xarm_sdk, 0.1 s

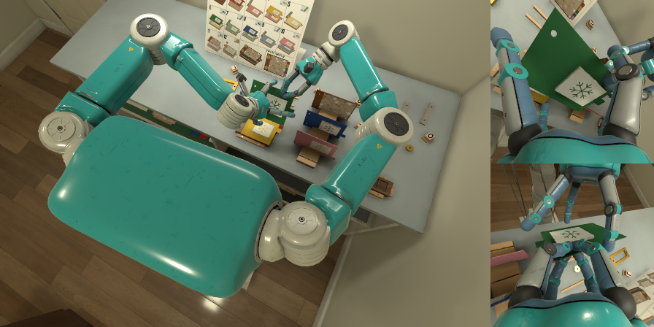R 448 -115 205, -62 50 -60, 76 57 -30, 1, tips 0 -6 123, 7 0 123, 0 8 122, -9 0 122. L 411 -68 182, 69 -16 -71, 71 -6 70, 124, tips 0 69 123, 93 0 111, 0 -69 123, -95 0 110. Base. Camera -13 -217 845, 29 19 -94, 39 -92 -6
right.set_servo_cartesian([448.2, -114.6, 205.2, -153.5, -47.6, 106.8])
right.set_gripper_position(9)
right.move_thumb(0.0, -6.4, 122.5)
right.move_index(6.8, 0.0, 122.7)
right.move_middle(0.0, 8.4, 122.2)
right.move_ring(-8.6, 0.0, 122.3)
left.set_servo_cartesian([410.8, -68.1, 182.2, 135.1, 4.2, 81.0])
left.set_gripper_position(837)
left.move_thumb(0.0, 68.7, 123.1)
left.move_index(92.9, 0.0, 111.5)
left.move_middle(0.0, -68.8, 122.8)
left.move_ring(-95.0, 0.0, 109.7)
base.move(0.0, 0.0, 0.0)

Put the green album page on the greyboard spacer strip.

right.set_servo_cartesian([448.0, -114.6, 205.4, -153.5, -47.6, 106.8])
right.set_gripper_position(0)
right.move_thumb(1.0, 4.5, 115.9)
right.move_index(-7.2, -1.0, 114.0)
right.move_middle(2.0, -3.6, 115.2)
right.move_ring(2.6, -1.0, 115.6)
left.set_servo_cartesian([418.0, -69.5, 175.2, 135.0, 4.3, 81.0])
left.set_gripper_position(832)
left.move_thumb(0.0, 68.2, 123.1)
left.move_index(96.5, 0.0, 108.0)
left.move_middle(0.0, -68.7, 122.9)
left.move_ring(-97.1, 0.0, 107.6)
